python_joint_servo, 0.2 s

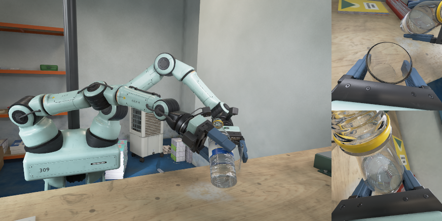R joints -67 87 -70 41 51 19 109, 529 363 100, 77 45 -46, 54 -7 84, 66. L joints 40 24 -7 90 74 55 56, 437 462 51, 78 -36 -51, -41 -91 2, 82. Torso joints 285. Camera 999 -12 313, -91 39 -16, 39 92 3
right.servo_j([-1.166, 1.516, -1.215, 0.719, 0.888, 0.329, 1.898])
right.gripper.move(0.066)
left.servo_j([0.704, 0.425, -0.130, 1.575, 1.283, 0.956, 0.970])
left.gripper.move(0.082)
torso.move(0.285)

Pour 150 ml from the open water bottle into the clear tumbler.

right.servo_j([-1.166, 1.608, -1.352, 0.656, 0.833, 0.338, 2.002])
right.gripper.move(0.060)
left.gripper.move(0.076)
